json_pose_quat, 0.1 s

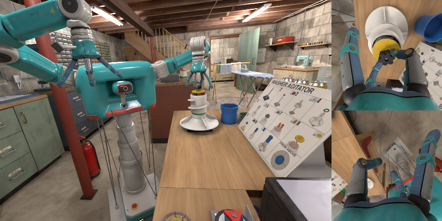R 438 -131 336, 0 0 -100, -100 4 0, 31, tips 0 -22 124, 92 0 113, 0 22 123, -95 0 110. L 323 381 244, 0 0 -100, -41 91 0, 26, tips 0 19 122, 75 0 122, 0 -20 122, -76 0 122. Base. Camera 1003 -114 380, -88 37 -30, 41 91 -8
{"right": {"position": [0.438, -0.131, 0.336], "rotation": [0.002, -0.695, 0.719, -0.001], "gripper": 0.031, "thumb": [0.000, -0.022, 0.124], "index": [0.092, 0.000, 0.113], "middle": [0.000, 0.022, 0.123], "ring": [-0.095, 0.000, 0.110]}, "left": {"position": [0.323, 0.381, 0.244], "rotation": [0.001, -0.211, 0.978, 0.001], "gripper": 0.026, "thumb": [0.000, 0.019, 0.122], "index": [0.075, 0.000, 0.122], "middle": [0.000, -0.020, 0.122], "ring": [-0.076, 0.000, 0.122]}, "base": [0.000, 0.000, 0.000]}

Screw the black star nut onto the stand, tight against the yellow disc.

{"right": {"position": [0.437, -0.132, 0.336], "index": [0.096, 0.000, 0.108], "ring": [-0.096, 0.000, 0.109]}, "left": {"position": [0.321, 0.380, 0.245], "rotation": [0.000, 0.054, 0.999, 0.000], "gripper": 0.011, "thumb": [0.000, 0.009, 0.118], "middle": [0.000, -0.004, 0.115], "ring": [-0.075, 0.000, 0.122]}}
